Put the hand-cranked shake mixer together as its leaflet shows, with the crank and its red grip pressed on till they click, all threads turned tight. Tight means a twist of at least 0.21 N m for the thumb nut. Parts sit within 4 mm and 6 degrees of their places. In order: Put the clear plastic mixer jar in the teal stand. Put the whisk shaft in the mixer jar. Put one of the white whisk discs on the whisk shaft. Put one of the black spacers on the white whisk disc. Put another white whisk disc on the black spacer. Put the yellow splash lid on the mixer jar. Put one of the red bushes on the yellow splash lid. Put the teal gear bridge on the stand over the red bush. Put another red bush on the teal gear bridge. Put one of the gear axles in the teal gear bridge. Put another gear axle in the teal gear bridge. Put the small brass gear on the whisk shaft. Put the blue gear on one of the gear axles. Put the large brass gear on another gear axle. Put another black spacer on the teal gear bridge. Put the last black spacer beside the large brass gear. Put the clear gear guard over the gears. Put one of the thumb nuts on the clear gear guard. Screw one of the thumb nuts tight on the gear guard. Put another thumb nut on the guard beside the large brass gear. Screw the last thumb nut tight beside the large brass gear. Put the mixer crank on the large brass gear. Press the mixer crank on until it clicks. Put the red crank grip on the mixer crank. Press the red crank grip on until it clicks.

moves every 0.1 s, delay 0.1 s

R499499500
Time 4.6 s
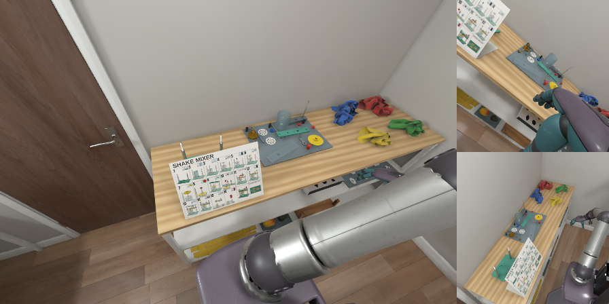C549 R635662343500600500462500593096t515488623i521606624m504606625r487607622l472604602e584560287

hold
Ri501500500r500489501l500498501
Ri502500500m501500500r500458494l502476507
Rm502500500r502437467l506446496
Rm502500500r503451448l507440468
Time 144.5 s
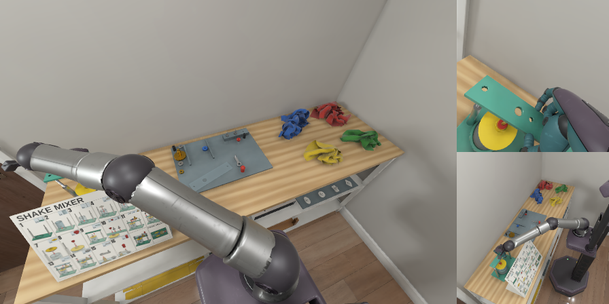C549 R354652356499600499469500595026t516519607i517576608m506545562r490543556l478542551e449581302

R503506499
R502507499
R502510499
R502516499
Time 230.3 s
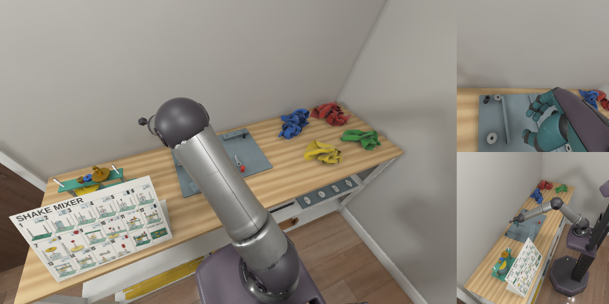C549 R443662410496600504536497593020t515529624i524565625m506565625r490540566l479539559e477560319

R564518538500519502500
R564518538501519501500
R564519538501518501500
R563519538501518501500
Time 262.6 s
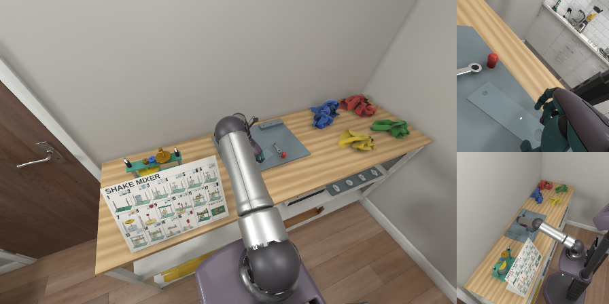C549 R533699412503600504564501423038t515510614i515583615m506544574r490540566l479539559e500600355

hold
hold
hold
hold
hold
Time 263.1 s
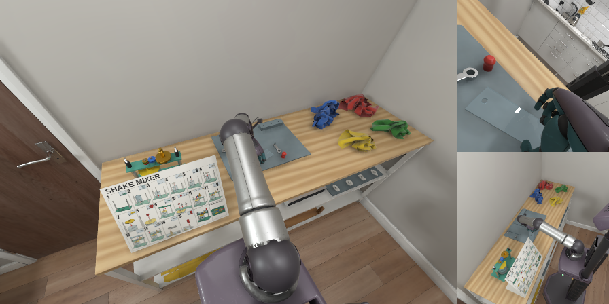C549 R535700412504600504560501420038t515510614i515583615m506544574r490540566l479539559e502602356

hold
hold
R499499499
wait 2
R500505499
R501511499
R501515499
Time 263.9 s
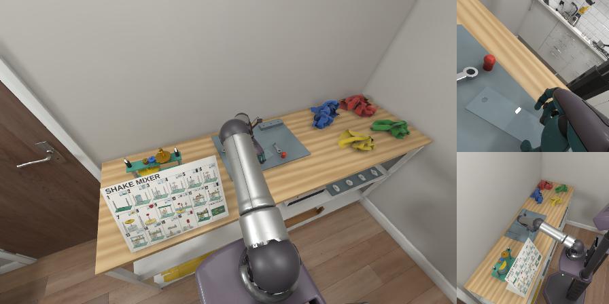C549 R534701412504600504560501420038t515510614i515583615m506544574r490540566l479539559e502603356

R501516499
R501513499
R501510499t501503495i501495492
R501507499t501505493
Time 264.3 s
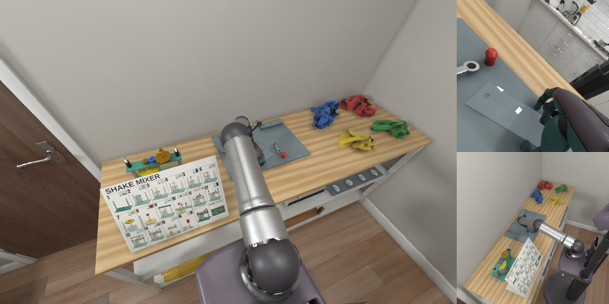C549 R535706412504600504560501420036t515511613i516581613m506544574r490540566l479539559e503607357

R501506499t501505494i500496495
R500504499t500501500i499500500
Rt499501502i500496500m500500499r500500499
R500503499t500502503i501495500m500500497r500500498l500501498
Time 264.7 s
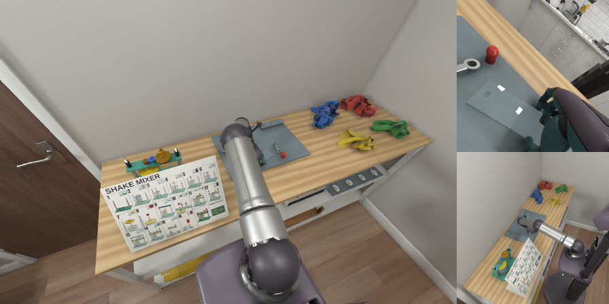C549 R535707412504600504560501420032t515514609i516579608m506544574r490540566l479539559e503608357

Rr500500497l501500497
Rt500503501m500500497r500500497l501500497
Rm500500497r500500497l500500498
R500502499
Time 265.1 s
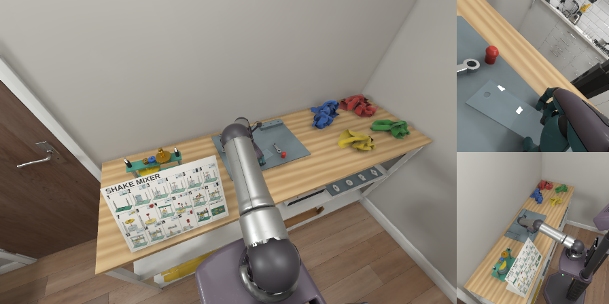C549 R535707413504600504560501420032t515514610i516579608m506544570r490540562l479539556e503608358

R500500499m500500498r500501498l500501498
R500497499
R500495499
R500491499
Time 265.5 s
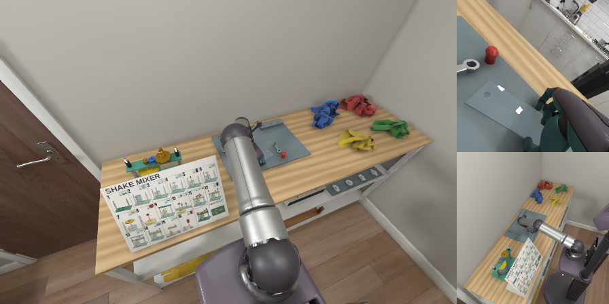C549 R535706412504600504560501420031t516514610i516578608m506544568r491541560l479540554e503607357

R500486499m500500499e502490499
R501479499t500504499r499501499
R501475498t500505499i500495499m500500498l500500499
R501478499t500506499i500495498r500501498
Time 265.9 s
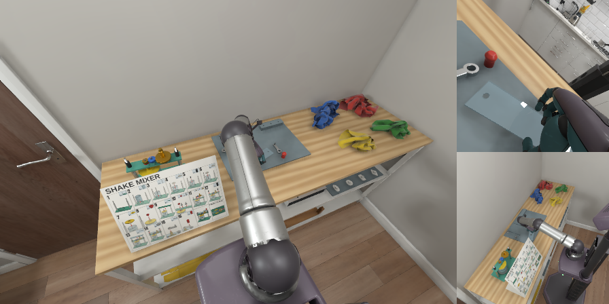C549 R535701412504600504560501420031t515514611i516577608m506544567r490541560l478540554e503603356

Rt500507499i501494498m500501498r500501498l500501498
Rm500501498r500501498
Rm500501498r500501498l500501498
Rt500508497i501493498m500500498
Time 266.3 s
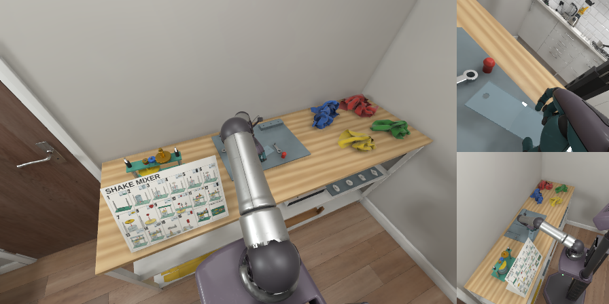C549 R535698412504600504560501420032t515514611i516577608m506545564r490543557l478541552e503600356

hold
R500497499500499500500
R500489498500495501500
R499479498500490501500
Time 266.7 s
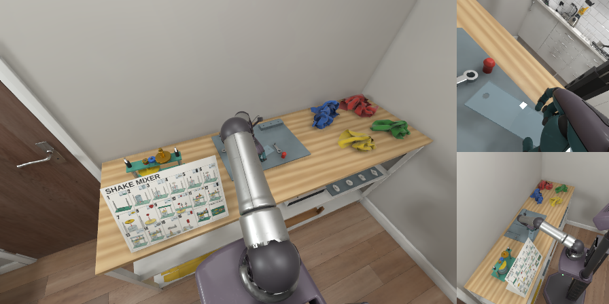C549 R535697412504600504561501421032t515514610i516577608m506545563r490543556l478542551e503600356

R497466498501484501500
R494457497501479500500
R491451496501476500500
R486450495500475500500
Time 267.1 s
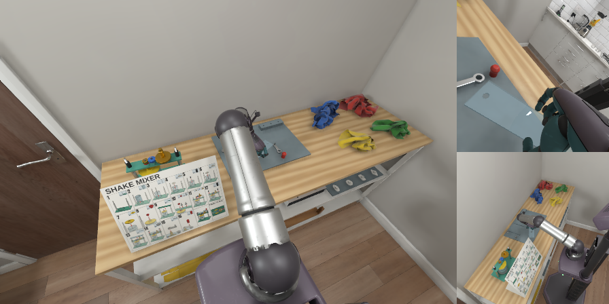C549 R533686412502600506576502435032t515514610i516577608m506545563r490543556l478542551e498587351

R482451494500475500500
R479452493500475500500
R476454492500475500500
R473456492500475500500
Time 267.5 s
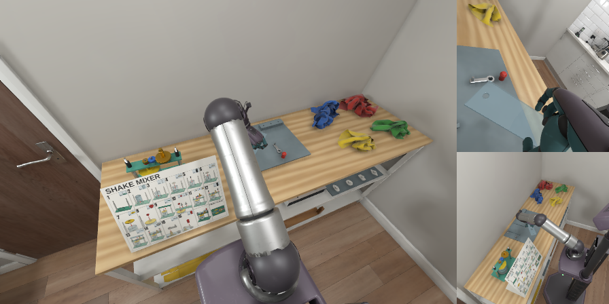C549 R527671410500600506591503458032t515514610i516577608m506545563r490543556l478542551e493572341

R469459491500475500500
R467461490500475500500
R464463490500475500500e496466466
R462466490500474500500e498469466
